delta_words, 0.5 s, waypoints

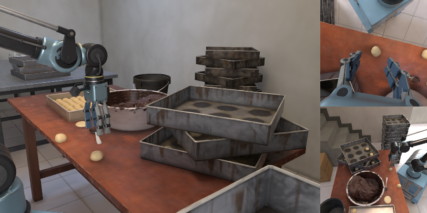R -221 351 977, 0 100 0, -61 0 79, 78. Camera 478, 0 27 96, 100 0 0

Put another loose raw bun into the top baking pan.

R left 11 down 105 away 4 tipaway 0
